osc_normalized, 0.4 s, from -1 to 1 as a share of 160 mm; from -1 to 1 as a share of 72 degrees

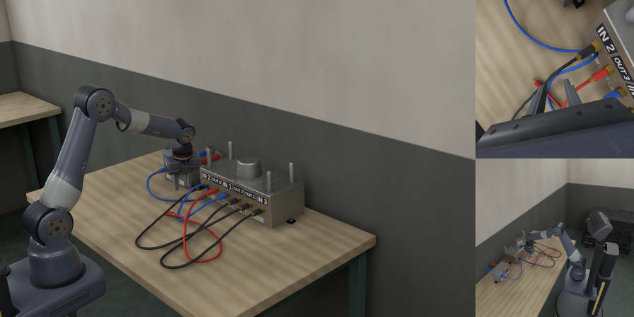R 577 4 108, 11 24 -96, 92 -39 1, 36. Base. Camera -657 -1455 938, 67 64 -36, 67 -74 -6

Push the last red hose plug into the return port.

[-0.181, 0.102, -0.166, -0.005, 0.004, 0.339, 0.34, 0.000, 0.000, 0.000]
